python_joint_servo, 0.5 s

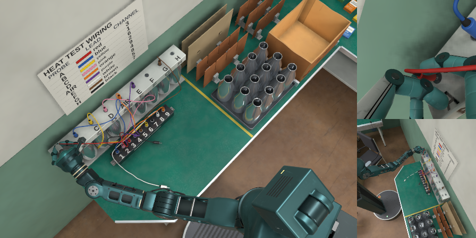R joints -19 45 50 61 33 111, 818 124 263, 92 -20 -34, -34 4 -94, 22, tips 0 29 104, 12 7 134, -12 7 135. Torso joints 627. Base. Camera 204 224 1505, 21 -33 -92, -84 -54 1
arm.servo_j([-0.333, 0.794, 0.868, 1.062, 0.572, 1.929])
arm.gripper.move(0.022)
arm.move_thumb(0.000, 0.029, 0.104)
arm.move_index(0.012, 0.007, 0.134)
arm.move_middle(-0.012, 0.007, 0.135)
torso.move(0.627)
base.move(0.000, 0.000, 0.000)

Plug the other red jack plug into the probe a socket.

arm.servo_j([-0.333, 0.801, 0.821, 1.020, 0.588, 1.979])
arm.gripper.move(0.007)
arm.move_index(0.005, 0.003, 0.128)
arm.move_middle(-0.005, 0.003, 0.128)
